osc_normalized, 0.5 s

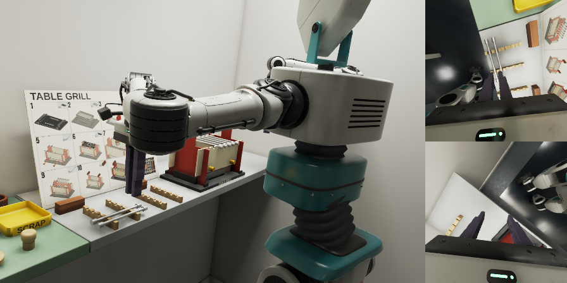R 437 -239 183, 0 0 -100, -71 70 -1, 66. L 275 431 78, 0 0 -100, 99 16 0, 14. Base. Camera -436 818 397, 73 -65 -21, -64 -76 12

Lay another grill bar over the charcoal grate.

[0.000, 0.000, 0.000, 0.000, 0.000, 0.000, -0.03, -0.075, 0.150, -0.084, -0.009, 0.001, 0.134, 0.78, 0.000, 0.000, 0.000]
